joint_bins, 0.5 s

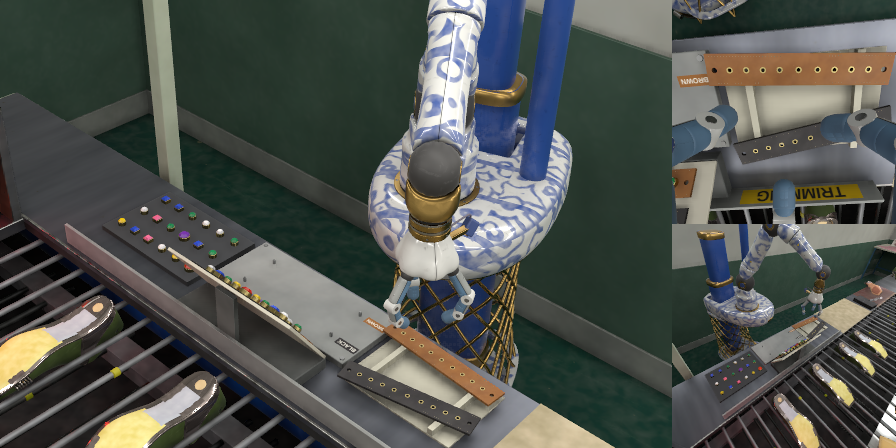R joints -22 22 -6 105 3 54 -22, 476 126 119, -1 -1 -100, 80 60 -1, 65, tips 0 -47 147, 33 19 140, -33 19 140. Torso joints 465. Base. Camera 1563 471 1068, -75 -34 -57, -42 91 2

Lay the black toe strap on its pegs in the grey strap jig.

123 170 116 97 142 119 189 94 128 136 123 122 125 124 134 125 124 128 128 128 128
